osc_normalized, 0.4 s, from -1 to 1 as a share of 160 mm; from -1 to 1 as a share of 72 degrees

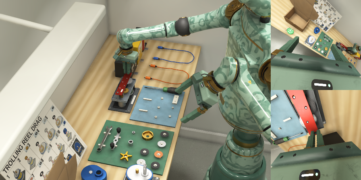R 517 -435 122, 0 2 -100, 88 -47 -1, 8. L 391 306 518, 66 -17 -73, -2 -98 21, 110. Base. Camera 636 1298 1396, -7 -77 -63, -99 10 -1

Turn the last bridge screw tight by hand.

[-0.004, 0.001, -0.005, -0.004, -0.002, -0.003, 0.59, 0.000, 0.000, 0.000, 0.000, 0.000, 0.000, -1.00, 0.000, 0.000, 0.000]
